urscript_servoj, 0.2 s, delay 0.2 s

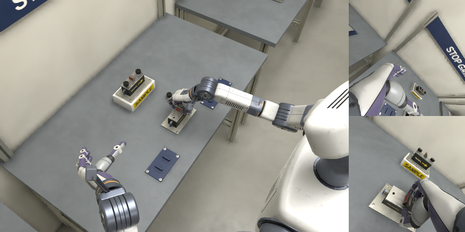R joints 20 29 -17 90 26 -64 17, 604 -275 50, 1 8 -100, 100 1 1, 25, tips 15 20 107, 17 74 108, 7 45 63, -10 43 56, -22 42 51. L joints 35 41 -7 127 54 -78 114, 554 182 443, 40 -88 -25, -79 -47 39, 96, tips 15 12 123, 21 -106 124, 4 -106 125, -13 -107 122, -28 -104 102. Torso joints 834. Camera 168 422 1175, 32 -48 -82, -84 -55 0
servoj([0.3419, 0.4982, -0.3031, 1.5790, 0.4598, -1.1111, 0.3020]) # right
rq_move(189) # right
set_thumb([0.015, 0.020, 0.107]) # right
set_index([0.017, 0.074, 0.108]) # right
set_middle([0.007, 0.045, 0.063]) # right
set_ring([-0.010, 0.043, 0.056]) # right
set_little([-0.022, 0.042, 0.051]) # right
servoj([0.6117, 0.7184, -0.1250, 2.2221, 0.9460, -1.3688, 1.9824]) # left
rq_move(0) # left
set_thumb([0.015, 0.012, 0.123]) # left
set_index([0.021, -0.106, 0.124]) # left
set_middle([0.004, -0.106, 0.125]) # left
set_ring([-0.013, -0.107, 0.122]) # left
set_little([-0.028, -0.104, 0.102]) # left
set_torso([0.834])

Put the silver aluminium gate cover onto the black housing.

rq_move(156) # right
set_thumb([0.014, 0.012, 0.111]) # right
set_index([0.015, 0.083, 0.113]) # right
set_middle([0.007, 0.044, 0.068]) # right
set_ring([-0.010, 0.041, 0.060]) # right
set_little([-0.021, 0.040, 0.054]) # right
